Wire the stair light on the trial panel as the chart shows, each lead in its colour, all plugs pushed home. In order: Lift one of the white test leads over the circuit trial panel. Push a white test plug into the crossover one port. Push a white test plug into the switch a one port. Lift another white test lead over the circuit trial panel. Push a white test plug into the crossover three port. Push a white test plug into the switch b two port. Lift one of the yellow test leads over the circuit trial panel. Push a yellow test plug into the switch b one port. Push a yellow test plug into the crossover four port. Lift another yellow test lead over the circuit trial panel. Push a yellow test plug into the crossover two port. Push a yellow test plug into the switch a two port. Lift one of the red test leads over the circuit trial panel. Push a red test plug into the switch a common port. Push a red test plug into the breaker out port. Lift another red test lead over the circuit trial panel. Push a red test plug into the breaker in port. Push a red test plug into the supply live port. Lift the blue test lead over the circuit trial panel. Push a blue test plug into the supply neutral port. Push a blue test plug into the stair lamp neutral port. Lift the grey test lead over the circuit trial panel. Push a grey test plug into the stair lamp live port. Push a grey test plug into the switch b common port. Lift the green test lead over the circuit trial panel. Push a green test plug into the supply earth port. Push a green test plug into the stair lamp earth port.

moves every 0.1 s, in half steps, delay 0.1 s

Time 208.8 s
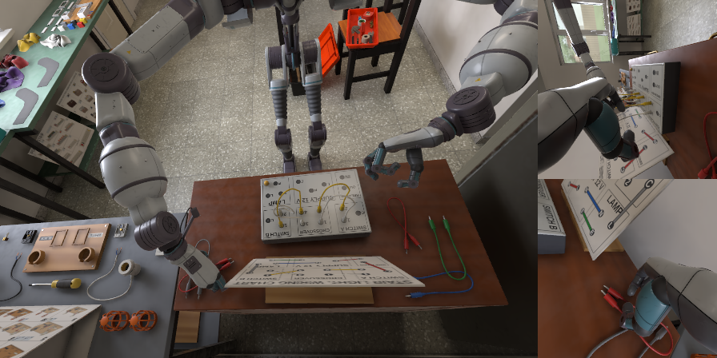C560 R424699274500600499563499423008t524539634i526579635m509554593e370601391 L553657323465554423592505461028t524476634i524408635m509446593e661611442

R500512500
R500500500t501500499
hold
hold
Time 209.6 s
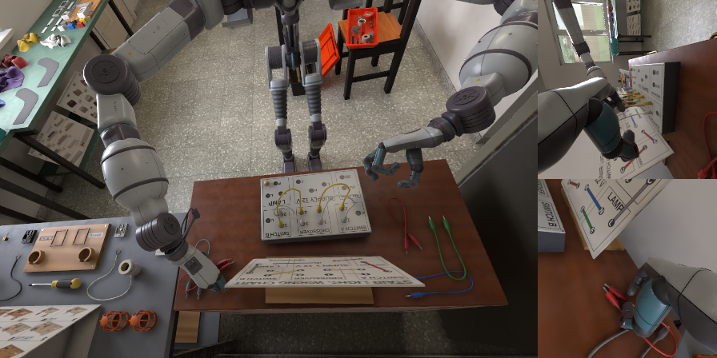C560 R424700274500600499563499423008t524538633i526579635m509554593e370602391 L553657323465554423592505461028t524476634i524408635m509446593e661611442

hold
Rt500503501i501496500
Rt500505500i501495500
Rt500504500i501495500
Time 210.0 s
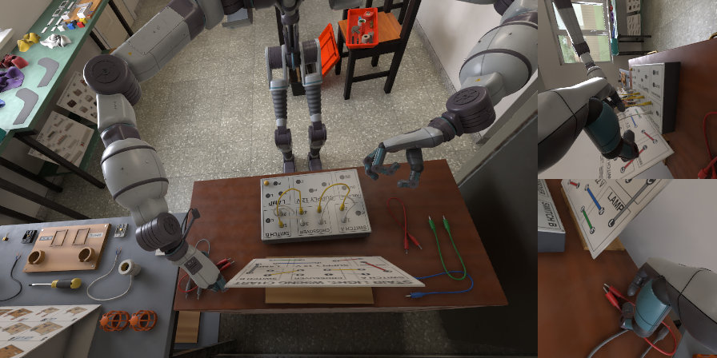C560 R424700274500600499563499423007t524539633i526578635m509554593e370602391 L553657323465554423592505461028t524476634i524408635m509446593e661611442

Rt500503500i500495500
Rt500502500i500495500
Rt500503500i500495500
Rt500504500i501495500
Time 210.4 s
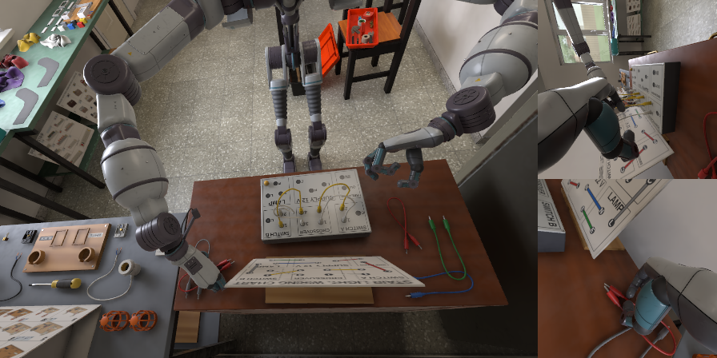C560 R424700274500600499563499423000t524543633i527571635m509554593e370602391 L553657323465554423592505461028t524476634i524408635m509446593e661611442

Rt500504500i501495500
Rt500504500i501495499
R500502502t500505500i501495499
Rt500500499i500498499
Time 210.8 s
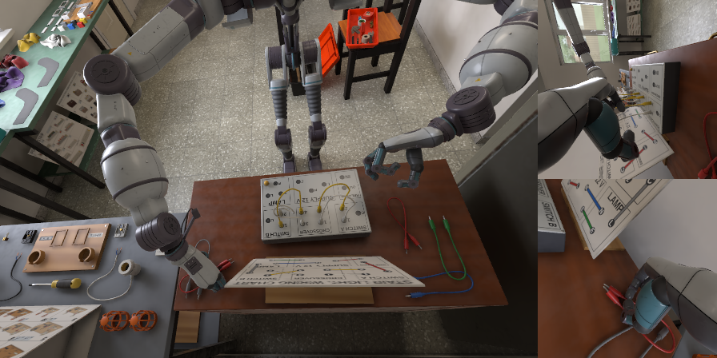C560 R424700274500600499563499423000t524546634i528566636m509554593e370602391 L553657323465554423592505461028t524476634i524408635m509446593e661611442

Rt500506496i501493496m500500498
R500504500t501513493i502488492m500499496
Rt502518491i503484490
Rm500500496
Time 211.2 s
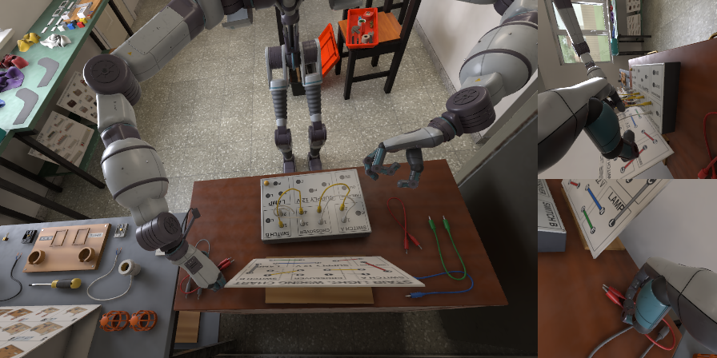C560 R424700275500600499563499423000t525547633i529564635m509554591e370602391 L553657323465554423592505461028t524476634i524408635m509446593e661611442

Rm500500496
R500502500m500500496
Rm500500496
Rm500500496
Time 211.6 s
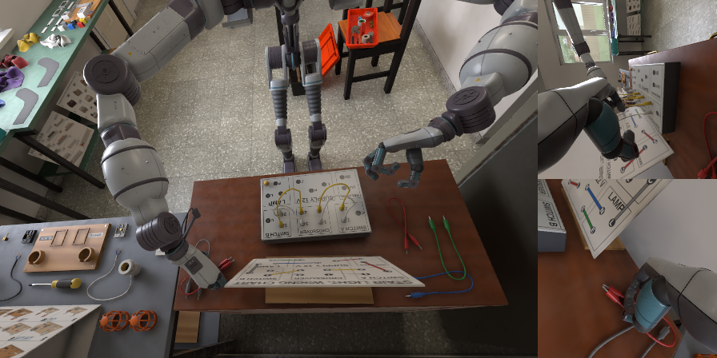C560 R424700274500600499563499423000t525549633i529563634m509554586e370602391 L553657323465554423592505461028t524476634i524408635m509446593e661611442

Rm500500496
R498504498m500500497
Rm500501497
R500502500
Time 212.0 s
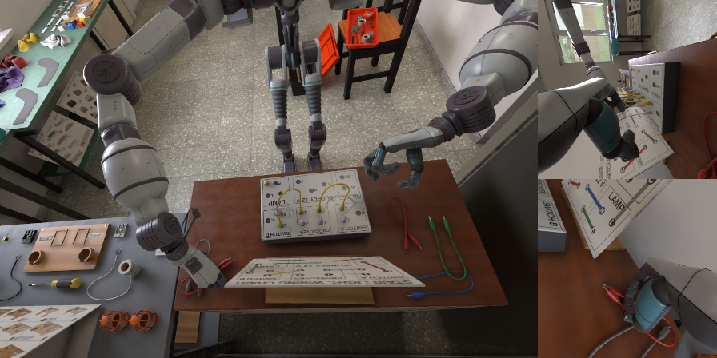C560 R424700274500600499563499423000t525549633i529563634m509554581e370602391 L553657323465554423592505461028t524476634i524408635m509446593e661611442

Rm500502499
Rm500501499
hold
hold
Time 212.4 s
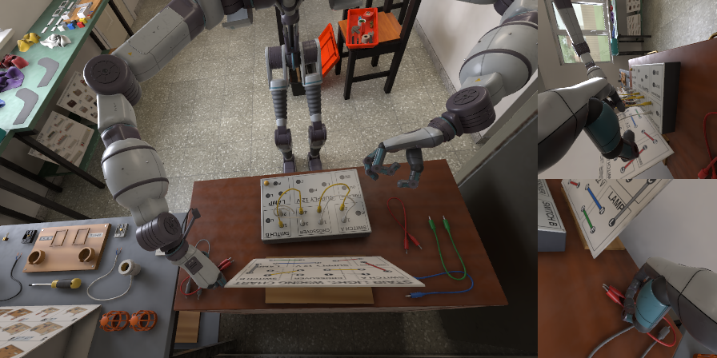C560 R424700274500600499563499423000t525549633i529563634m509556579e370602391 L553657323465554423592505461028t524476634i524408635m509446593e661611442

R500486502
R502470510500498500500
R509468532500492500500
R517482558500486500500i503485491e467478527
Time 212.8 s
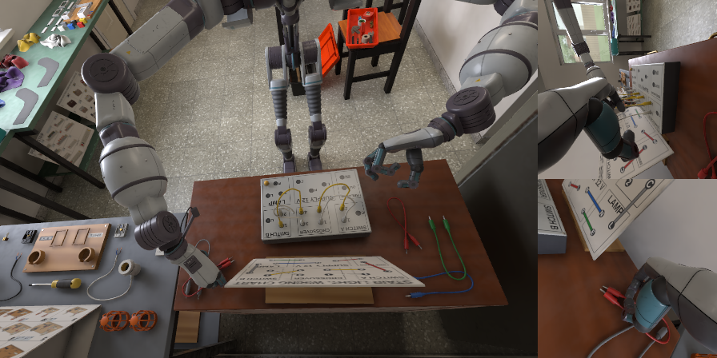C560 R424697275500600499564499423000t525549633i529563634m509556578e369601392 L553657323465554423592505461028t524476634i524408635m509446593e661611442

R520492570500482500500
R520496572500482500500
R520502574502482500500t502516491
R520502574502482500500e467494533
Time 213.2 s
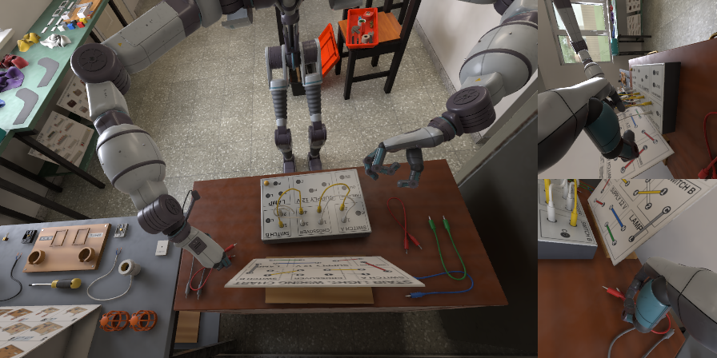C560 R428695288499600498572499430000t524549633i528563635m509556578e362597398 L553657323465554423592505461028t524476634i524408635m509446593e661611442

R520500574502480500500e471496529
R520500572502480498500e473496529
R520500572502482498500
R520502570502482500500
